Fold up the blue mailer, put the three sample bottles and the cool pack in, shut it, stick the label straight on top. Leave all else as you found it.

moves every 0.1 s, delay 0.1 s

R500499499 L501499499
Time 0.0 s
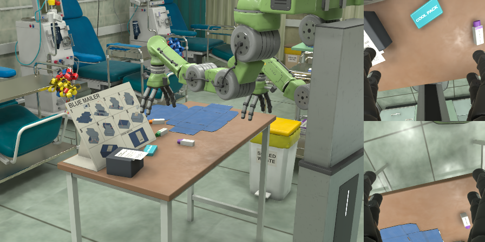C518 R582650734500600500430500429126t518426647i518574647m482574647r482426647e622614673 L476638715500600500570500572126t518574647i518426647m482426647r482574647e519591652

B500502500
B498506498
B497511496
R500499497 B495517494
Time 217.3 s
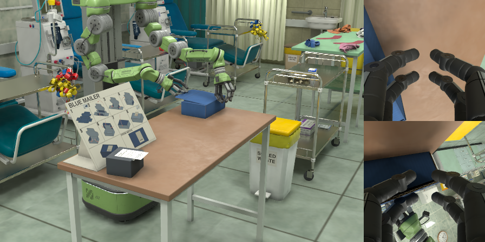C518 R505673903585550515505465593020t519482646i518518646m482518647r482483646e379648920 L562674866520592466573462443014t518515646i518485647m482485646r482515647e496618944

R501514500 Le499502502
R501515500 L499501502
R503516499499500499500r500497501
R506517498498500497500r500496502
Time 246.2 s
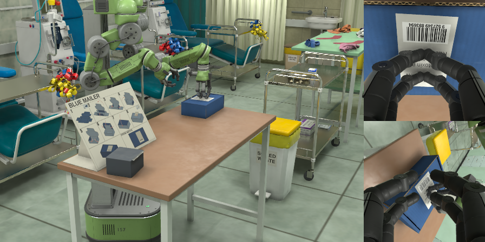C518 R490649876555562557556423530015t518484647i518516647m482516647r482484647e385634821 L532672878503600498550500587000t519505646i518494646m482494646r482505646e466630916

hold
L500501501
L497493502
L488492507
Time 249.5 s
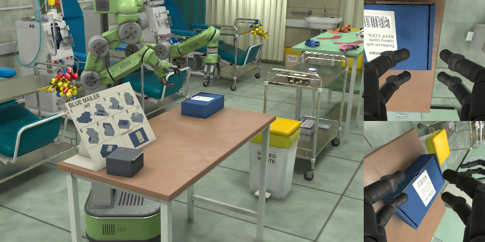C518 R490645875554562557556423530050t518467647i518533647m482533647r482467647e385634824 L545652900503600498549500587040t518528646i518472646m482472647r482528647e474616922

hold
hold
hold
hold
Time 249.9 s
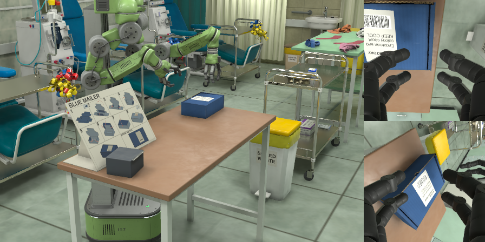C518 R490646875554562557557423530050t518467647i518533647m482533647r482467647e385634824 L545652900502600498549500587040t518528646i518472646m482472647r482528647e474616922

hold
hold
hold
hold
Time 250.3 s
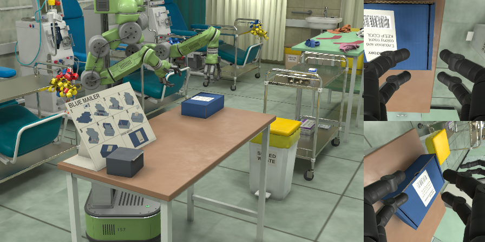C518 R490646875554562557556423530050t518467647i518533647m482533647r482467647e385634824 L545652900502600498549500587040t518528646i518472646m482472647r482528647e474616922

hold
hold
hold
hold
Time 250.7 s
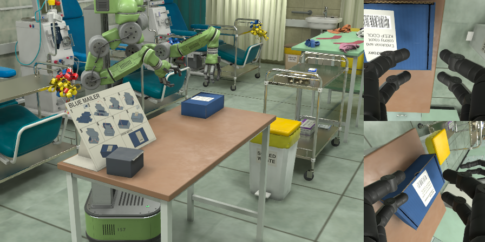C518 R490646875554562557556423530050t518467647i518533647m482533647r482467647e385634824 L545652900502600498549500587040t518528646i518472646m482472647r482528647e474616922

done
